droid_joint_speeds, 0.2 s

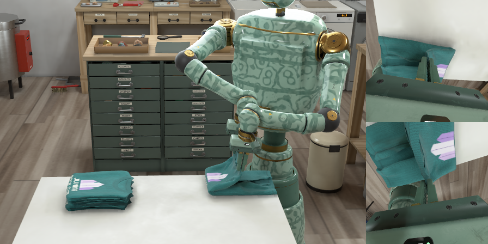R joints 85 7 -115 102 97 -88 95, 351 -17 898, 8 -12 -99, 53 -84 14, 5. L joints 47 16 -57 88 81 -113 -56, 468 60 895, 7 -11 -99, 54 -83 13, 4. Torso joints 406. Base. Camera 2061 803 1803, -78 -49 -38, -53 85 1

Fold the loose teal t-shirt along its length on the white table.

[0.00, 0.00, 0.00, -0.01, 0.00, 0.00, -0.02, 0.98, 0.00, -0.01, 0.00, -0.02, 0.00, 0.01, -0.01, 0.99, 0.000, -0.091, 0.141, 0.00]
